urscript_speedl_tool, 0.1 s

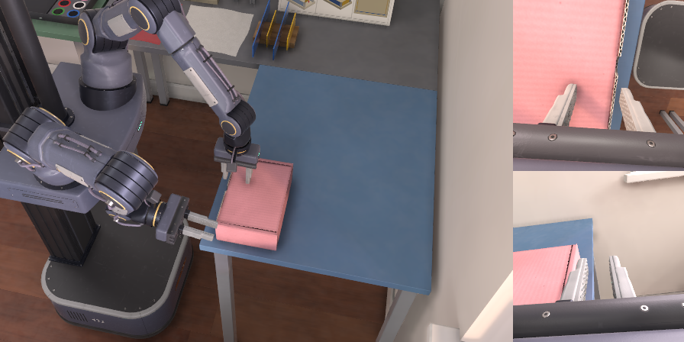R -109 1134 726, 96 17 -24, -25 2 -97, 25. L -51 1171 922, -3 100 1, -97 -3 22, 52. Base. Camera 1257, 0 78 63, 100 0 0

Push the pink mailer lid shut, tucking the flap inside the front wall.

speedl(in_tool([0.003, 0.000, -0.004, 0.00, 0.00, 0.00]), a=5) # right
rq_move(196) # right
speedl(in_tool([0.000, 0.000, 0.000, 0.00, 0.00, 0.00]), a=5) # left
rq_move(134) # left
set_base([0.000, 0.000, 0.00])
